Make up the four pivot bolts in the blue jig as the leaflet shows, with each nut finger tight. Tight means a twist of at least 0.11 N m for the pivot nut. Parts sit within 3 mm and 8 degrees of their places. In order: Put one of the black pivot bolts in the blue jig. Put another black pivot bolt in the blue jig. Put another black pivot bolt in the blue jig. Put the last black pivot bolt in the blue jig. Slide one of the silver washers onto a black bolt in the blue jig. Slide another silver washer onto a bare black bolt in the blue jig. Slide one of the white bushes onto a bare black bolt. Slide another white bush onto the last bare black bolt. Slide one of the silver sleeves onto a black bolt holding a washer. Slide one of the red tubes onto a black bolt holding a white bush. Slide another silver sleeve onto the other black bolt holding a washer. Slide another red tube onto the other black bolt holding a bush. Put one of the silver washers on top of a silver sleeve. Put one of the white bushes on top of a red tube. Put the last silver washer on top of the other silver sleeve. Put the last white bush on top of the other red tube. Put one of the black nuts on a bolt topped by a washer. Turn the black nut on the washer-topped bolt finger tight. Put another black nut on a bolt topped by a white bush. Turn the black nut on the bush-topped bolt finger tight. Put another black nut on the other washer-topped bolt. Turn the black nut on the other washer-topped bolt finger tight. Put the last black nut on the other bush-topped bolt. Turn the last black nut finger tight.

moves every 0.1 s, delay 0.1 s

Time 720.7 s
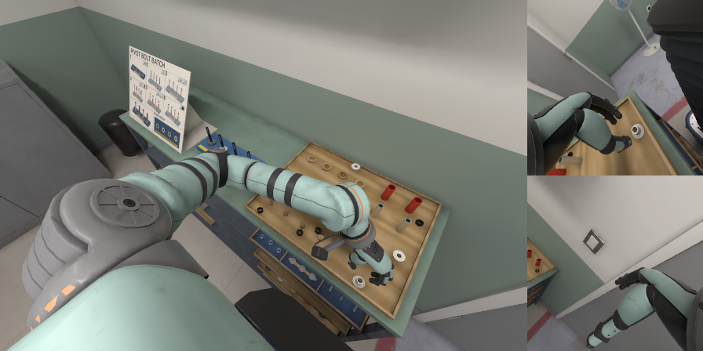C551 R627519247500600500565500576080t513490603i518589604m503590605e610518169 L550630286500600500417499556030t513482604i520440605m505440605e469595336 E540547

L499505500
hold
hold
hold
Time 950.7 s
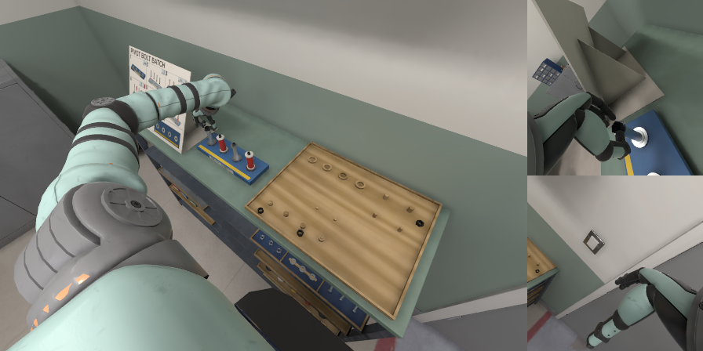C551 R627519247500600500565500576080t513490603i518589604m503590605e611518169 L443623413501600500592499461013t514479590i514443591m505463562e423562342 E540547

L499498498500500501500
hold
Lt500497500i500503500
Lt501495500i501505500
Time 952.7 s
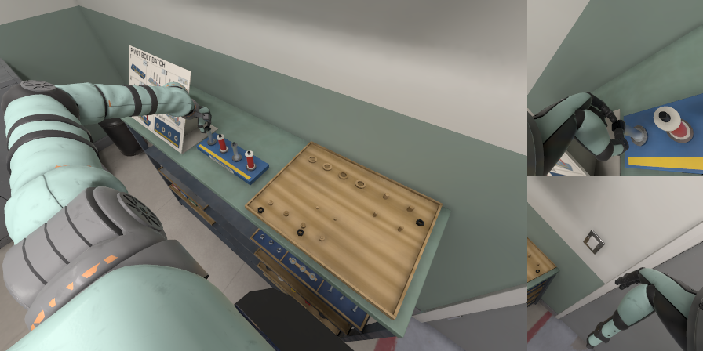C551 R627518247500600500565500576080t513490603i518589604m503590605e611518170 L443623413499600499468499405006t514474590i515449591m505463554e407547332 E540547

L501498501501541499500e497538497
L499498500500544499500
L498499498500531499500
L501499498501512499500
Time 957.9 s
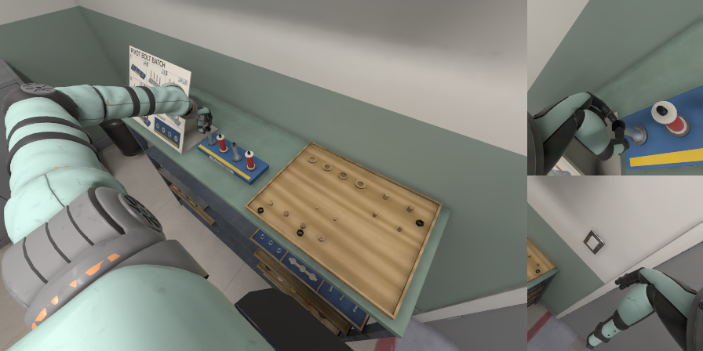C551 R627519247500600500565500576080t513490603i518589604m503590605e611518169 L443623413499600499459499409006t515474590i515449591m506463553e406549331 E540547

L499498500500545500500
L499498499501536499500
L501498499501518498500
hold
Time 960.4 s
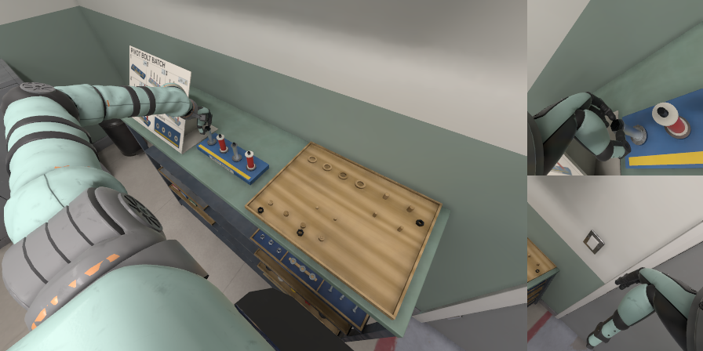C551 R627519247500600500565500576080t513490603i518589604m503590605e611518169 L443623412500600498492498400012t515478590i514443592m506463562e407547332 E540547

L499498500501453501500
L499498500501452501500
L499498499501452501500e522521516
L500498498500452501500
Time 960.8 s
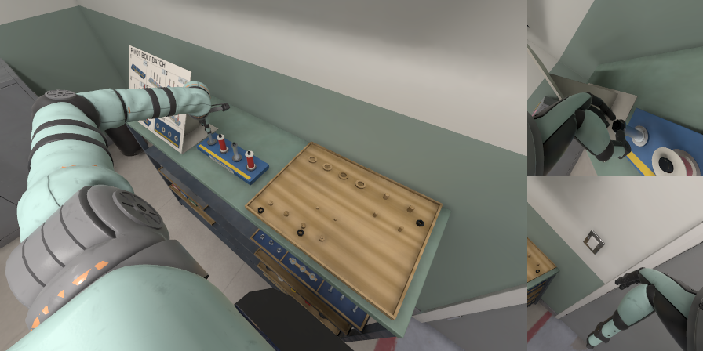C551 R627519247500600500565500576080t513490603i518589604m503590605e611518169 L443623413501600500560500420012t515478590i514443592m506464562e413555337 E540547

L500498498499452501500
L500499497499453501500
L501499498500469501500
L501499498500488501500
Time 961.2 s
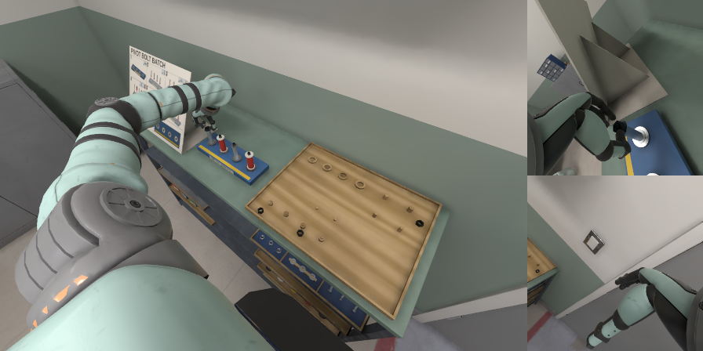C551 R627519247500600500565500576080t513490603i518589604m503590605e611518169 L443623412500600501596500470012t515478590i514443592m506464562e426563343 E540547

hold
L499499498499500500500
L500499498
Lt500499500i500502500
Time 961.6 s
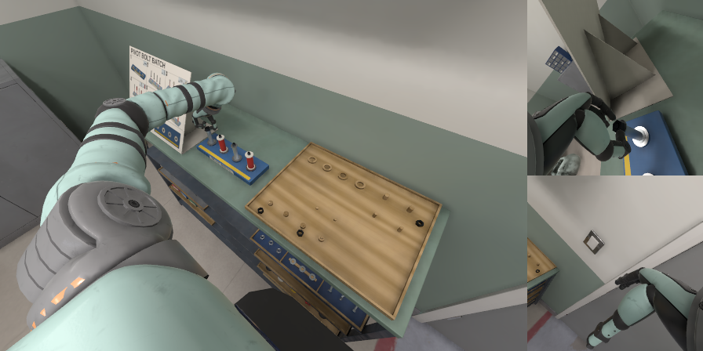C551 R627519247500600500565500576080t513490603i518589604m503590605e611518169 L443624412500600500596500473012t515478590i514443592m506464562e427563344 E540547

Lt500495500i500505500
hold
Li501505500
Lt500499500i501505500
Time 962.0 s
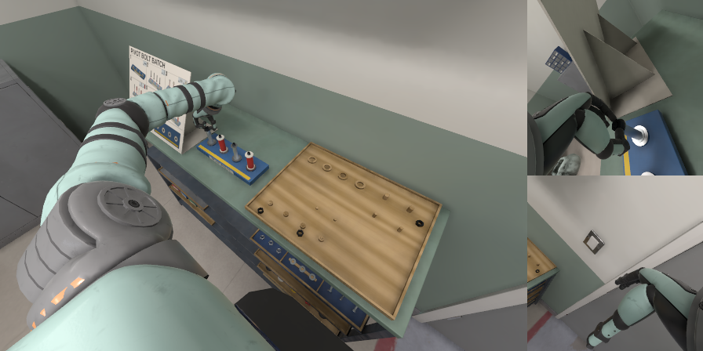C551 R627519247500600500565500576080t513490603i518589604m503590605e611518169 L443624412500600500596500473006t515474590i515447592m506464562e427563344 E540547

Lt500498499i501504498
Lt501492495i502509494m500500498
Lt502485492i503514491m500500497
L500498499500501500500
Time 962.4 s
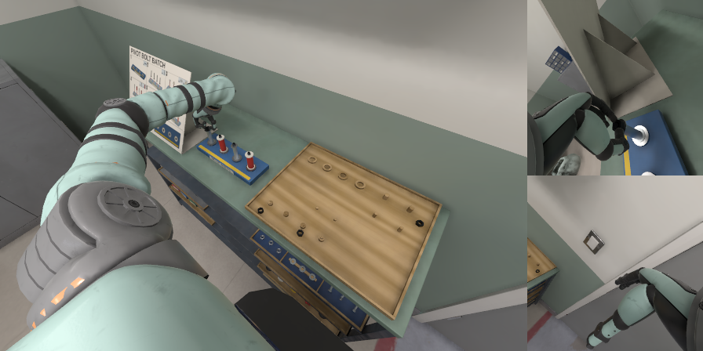C551 R627519247500600500565500576080t513490603i518589604m503590605e611518169 L443624412500600500596500473006t515475590i515449591m506463560e427563344 E540547

L499498499500516500500t502483492i503515491m500500497
L499498500500535500500m500500497
L499498500500544499500
L499498499500547499500i503516491m500500497
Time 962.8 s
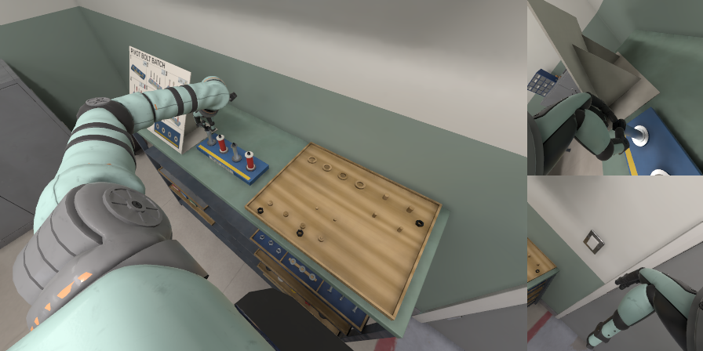C551 R627519247500600500565500576080t513490603i518589604m503590605e611518169 L443624413500600499575500434005t515474590i515449592m506463557e417559339 E540547

L500499500501548499500
L501499500500548499500
L501499500500547499500t501484491m500500498
L501499500500547499500
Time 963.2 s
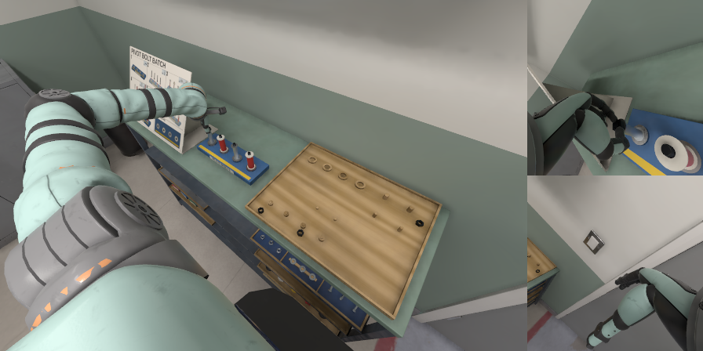C551 R627519248500600500565500576080t513490603i518589604m503590605e611518170 L443624413499600499512499401005t516474590i515449592m506463555e408550333 E540547

L500499499500544499500
L500499500500539499500m500499499
L500499501501533499500
L500498500501525498500
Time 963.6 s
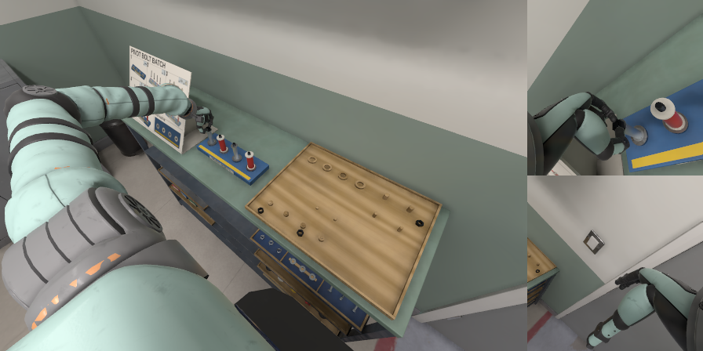C551 R627519248500600500565500576080t513490603i518589604m503590605e611518169 L444624413499600500454499411005t516474590i515449592m506463553e406550331 E540547

L500498499500517499500
L500499499500514499500
L500499499500514499500
L501498499500514500500
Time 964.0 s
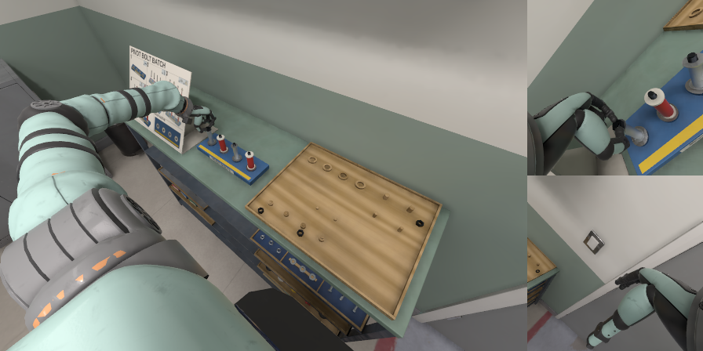C551 R627519248500600500565500576080t513490603i518589604m503590605e611518169 L444624413500600500434500425005t516474590i515449592m506462553e406557331 E540547

L501498499501513500500
L500499499501513500500
L500499498500512500500
L501499498500507500500
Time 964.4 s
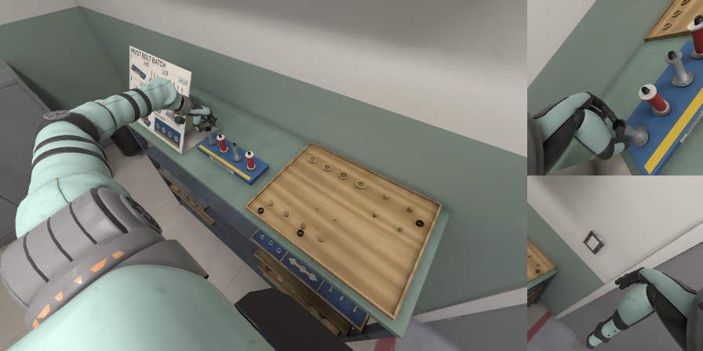C551 R627519248500600500565500576080t513490603i518589604m503590605e611518169 L444624413500600500421500439005t517474590i515449592m506462553e408562332 E540547

hold
hold
Lt499486492i503515490
Lt498489494i502512492
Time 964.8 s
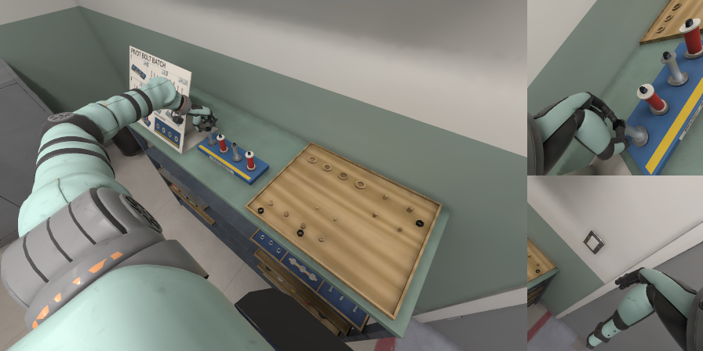C551 R627519247500600500565500576080t513490603i518589604m503590605e611518169 L444624413500600500420500441005t517474590i515449592m506462553e409562332 E540547

Lt498491496i502511494
Lt498492497i502509495
Lt498493497i502508496
Lt498494497i502507496
Lt498496498i501505497
Lt500498499i500502499
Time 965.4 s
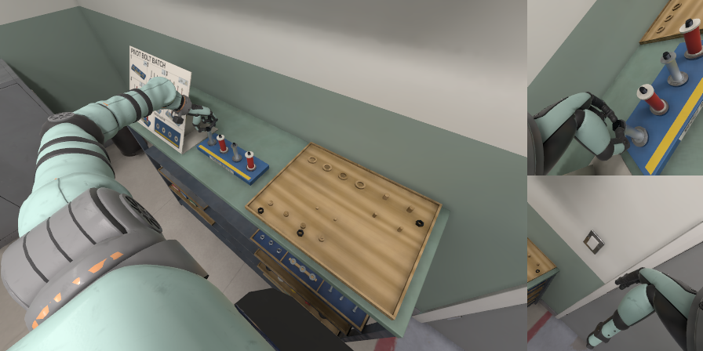C551 R627519248500600500565500576080t513490603i518589604m503590605e611518169 L444624413500600500420500441006t516475590i515449592m506462553e408562332 E540547

Lt500501500i499500500
Li499499500
Lt500502500i500498500
Lt500503501i500497500
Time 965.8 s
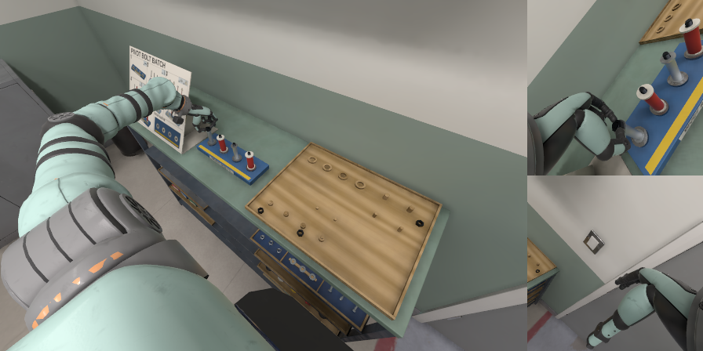C551 R627519247500600500565500576080t513490603i518589604m503590605e611518169 L444624413500600500419500441008t516476590i515447592m506462553e408562332 E540547

Lt499505501i499496500
Lt499503500i499496500m500500501
Lt499500500m500501505
Lm500500505
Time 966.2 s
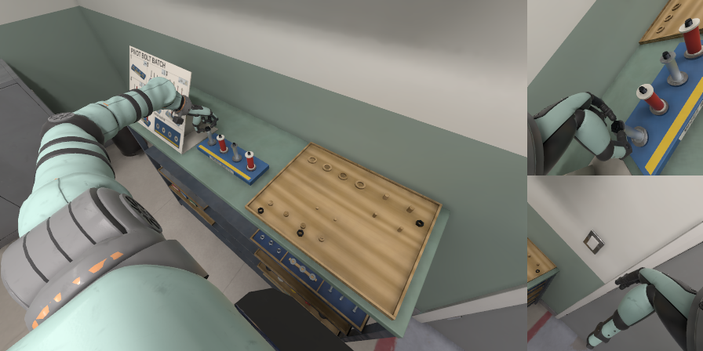C551 R627519247500600500565500576080t513490603i518589604m503590605e611518169 L444624413500600500419500441014t515480591i514443592m506463554e408562332 E540547

Lt499499500m500500505
Li500500499m500500505
hold
hold
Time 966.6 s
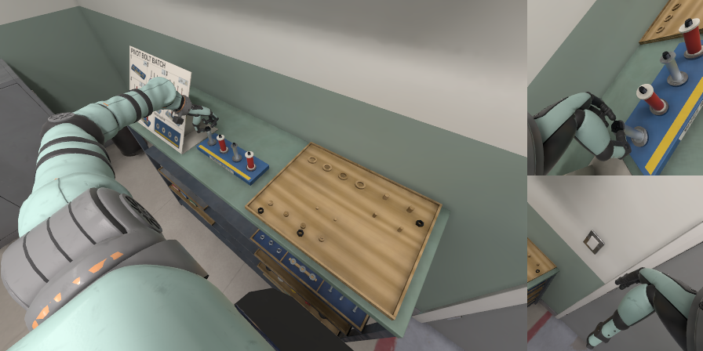C551 R627519247500600500565500576080t513490603i518589604m503590605e611518169 L444624413500600500419500441013t514479591i514443591m506463561e408562332 E540547

L500491499t500502500i500498500m500500502
L502485496500502500500
L509483487500506500500
L517483477500509500500
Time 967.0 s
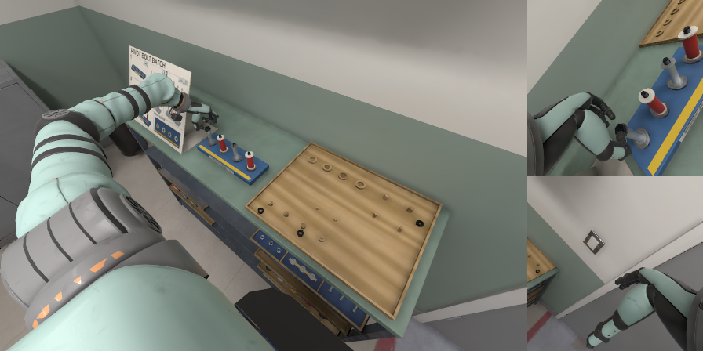C551 R627519247500600500565500576080t513490603i518589604m503590605e611518169 L446619411500600500417500444015t514480591i514441591m506463563e407559331 E540547

L524486468500512500500
L529490462499514500500
L530493460499514500500
L530495460499514499500
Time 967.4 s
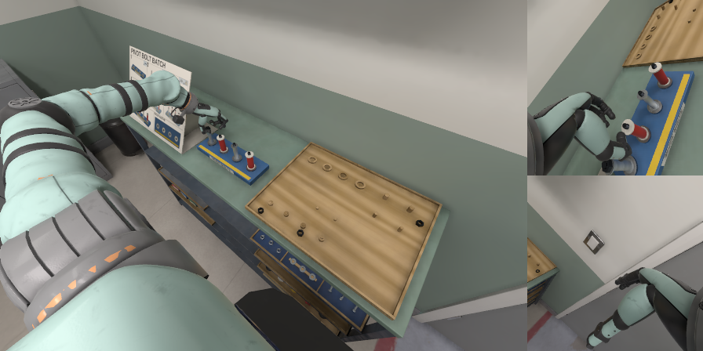C551 R627519247500600500565500576080t513490603i518589604m503590605e611518169 L458615396499600501408499461016t514480591i514441591m506463563e402550328 E540547

L531496460499515499500
L531498460499515500500
L530499460499514500500e501492500
L530499461500514499500
